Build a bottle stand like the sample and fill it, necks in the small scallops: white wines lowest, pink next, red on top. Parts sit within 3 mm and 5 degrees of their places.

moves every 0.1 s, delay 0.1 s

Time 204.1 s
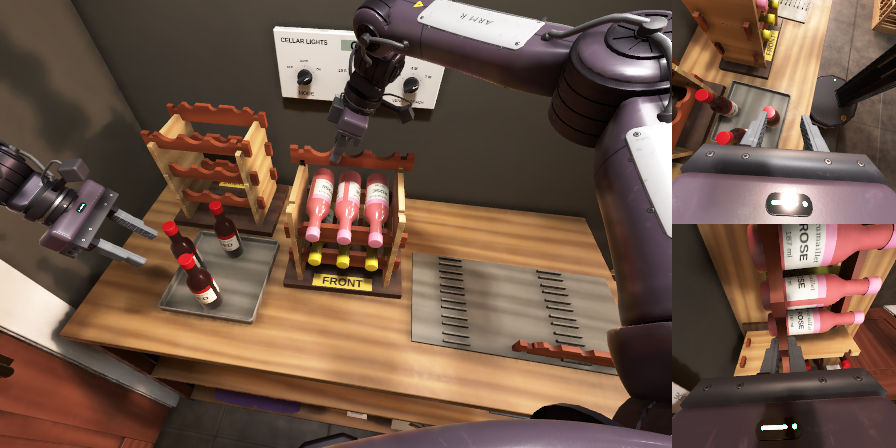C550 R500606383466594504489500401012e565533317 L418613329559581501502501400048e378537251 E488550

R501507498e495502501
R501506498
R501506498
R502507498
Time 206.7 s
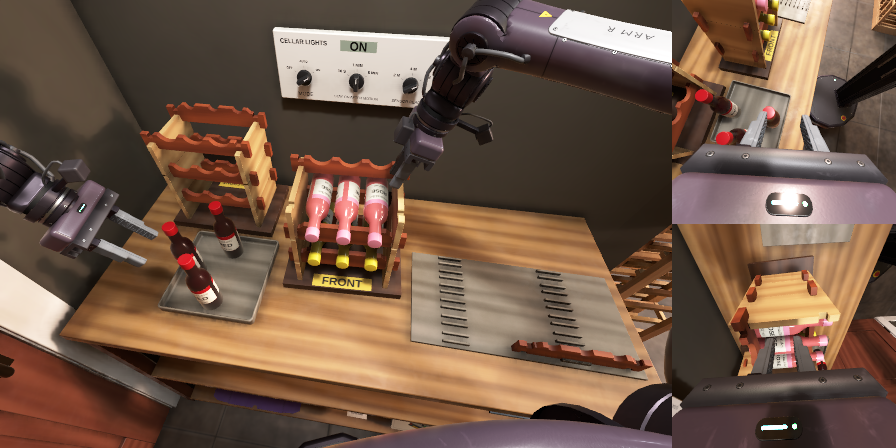C550 R532606364470595504487500401027e600533302 L418613329559581501502500400048e377537252 E488550

R543521472500501498500
R542523472499501498500
R541524472
R540524473500500498500
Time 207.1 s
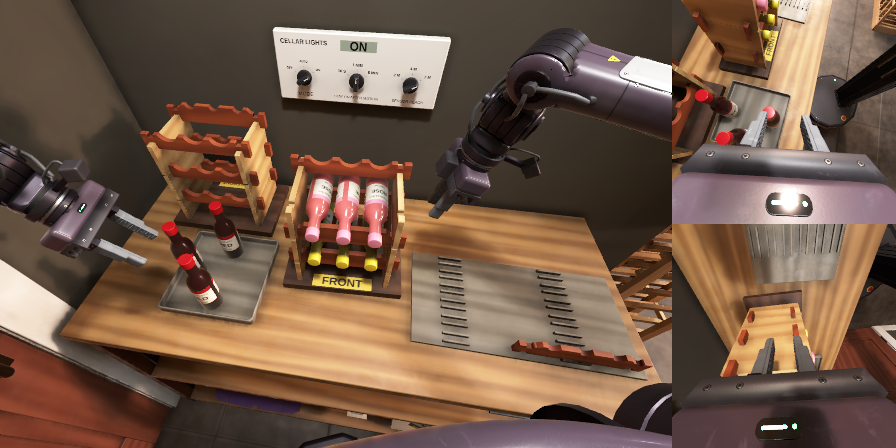C550 R548613353472596504487500401027e614540290 L418613329559581501502500400048e377537252 E488550

R540525473500500498500
R539525473499501498500
R539525473499501498500
R539526472500500498500
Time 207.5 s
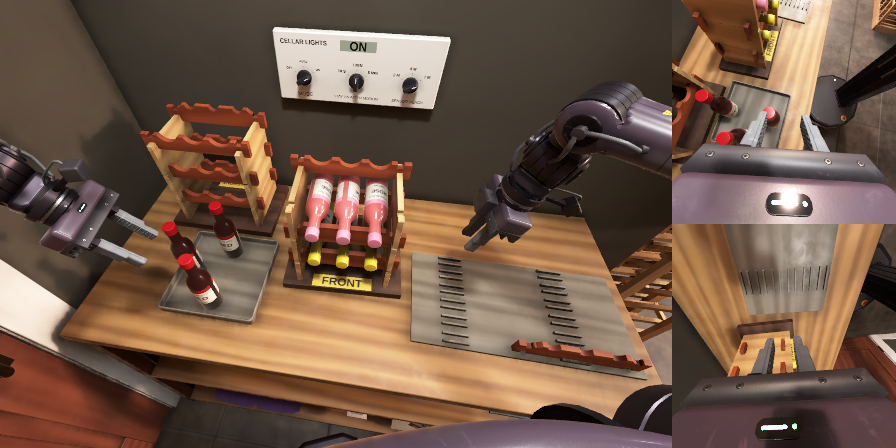C550 R568626340475597503486500401027e623548275 L418613329559581501502500400048e377537252 E488550

R539526473500500498500
R539526473500501498500
R539525473
R539526473500501498500
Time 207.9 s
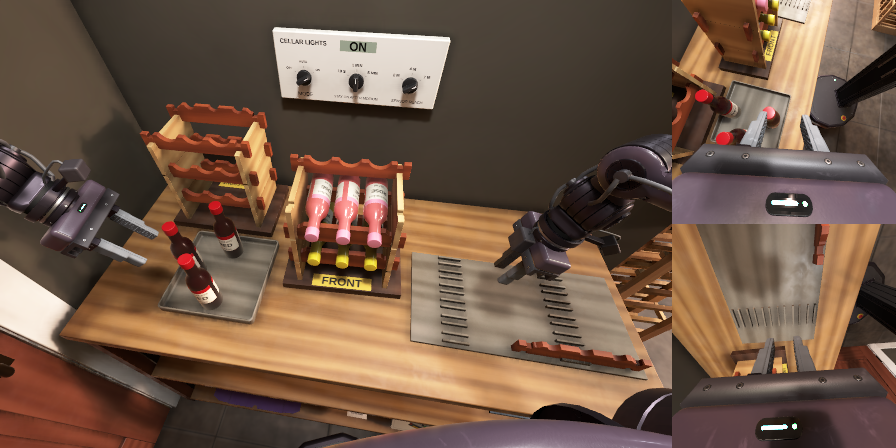C550 R585638329477597503485500401027e628554259 L418613329559581501502500400048e377537252 E488550

R539526473
R539525473500500498500
R539525473500500498500
R538525473500501498500
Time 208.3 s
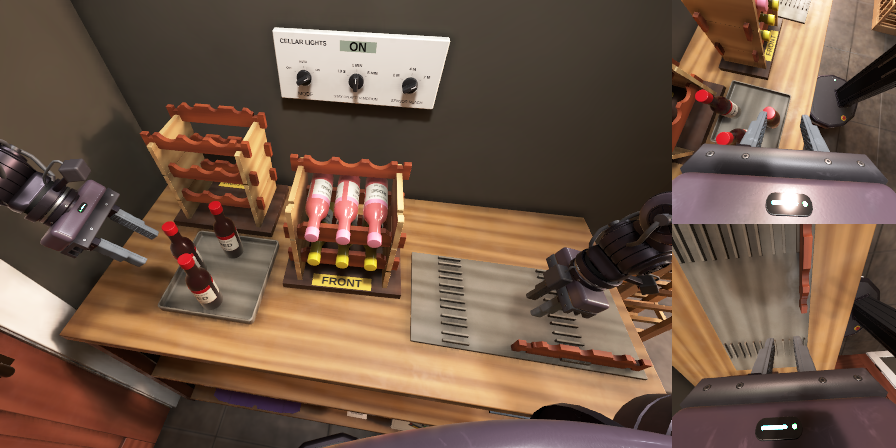C550 R603650317479598503485500401027e629557246 L418613329559581501502500400048e377537252 E488550

R538526473499501498500
R534522477
R526516482500500498500
R515510489
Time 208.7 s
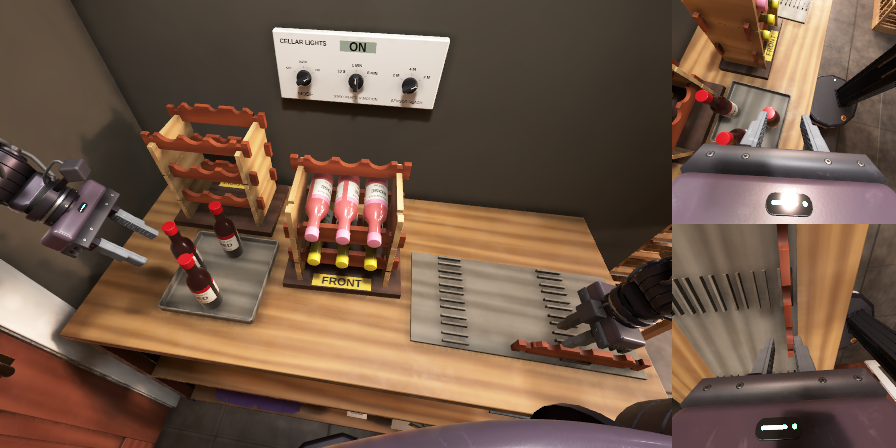C550 R619661306481598502484499401027e629556240 L418613329559581501502500400048e377537253 E488550

R505504494
hold
hold
hold
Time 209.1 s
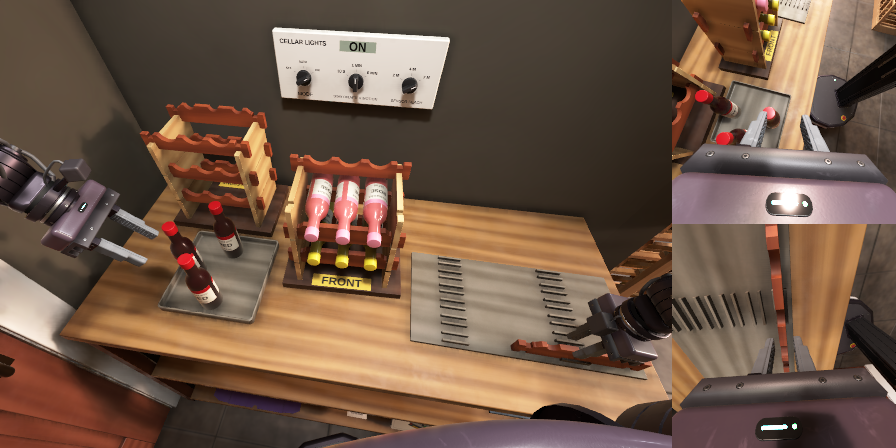C550 R624664303483598503484500401027e629556239 L418613329559581501502500400048e377537253 E488550

hold
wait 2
R498498500
hold
R498499500
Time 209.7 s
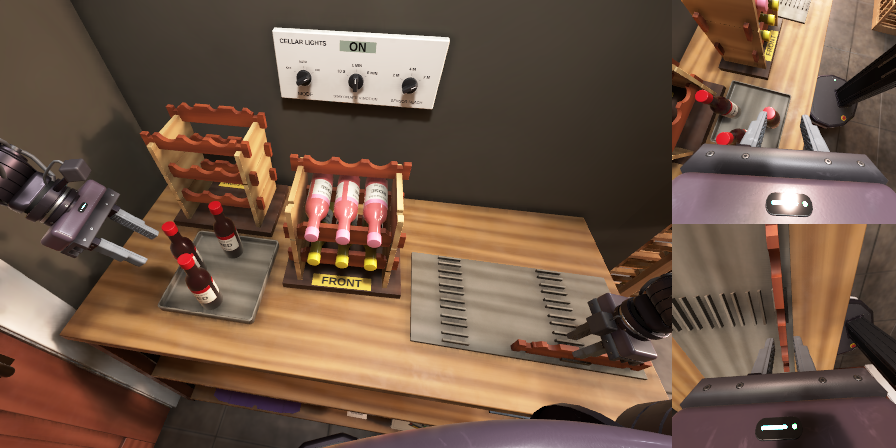C550 R623663304483598503484500401027e629556239 L418613329559581501502500400048e377537253 E488550

hold
hold
R500512499500501500500
R500524499
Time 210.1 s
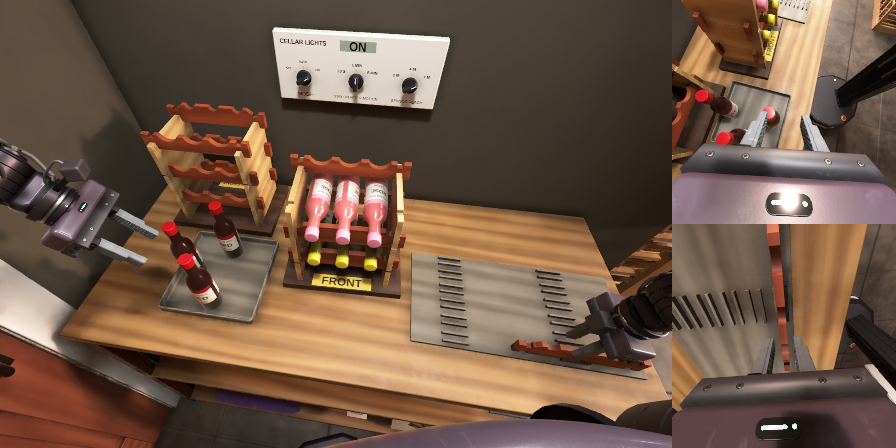C550 R623663304483598503484500401027e629556239 L418613329559581501502500400048e377537253 E488550

R500527499e501495523
R501524499e500494524
R500514498e500498515
R499503499501500500500e500499505
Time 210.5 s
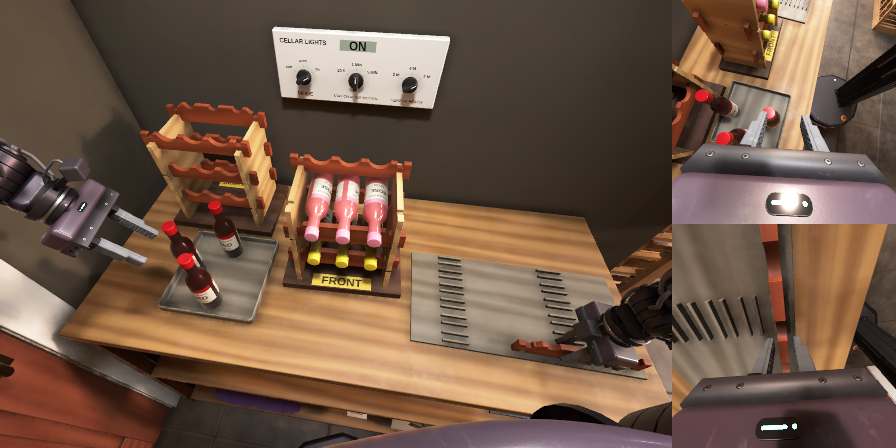C550 R623675304483598502483499401027e629554248 L418613329559581501502500400048e377537253 E488550

hold
R499498499501500500473
hold
R499499500500500500500
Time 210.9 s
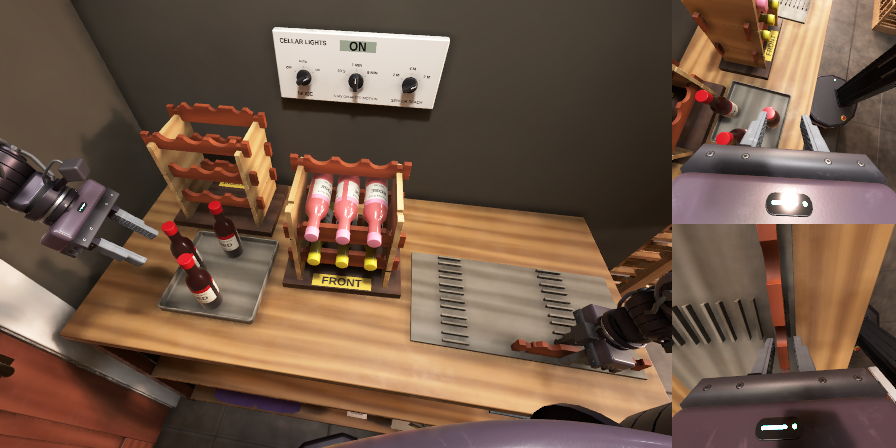C550 R623676304483598503483500401027e629554248 L418613329559581501502500400048e377537253 E488550

hold
hold
hold
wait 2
R500490499
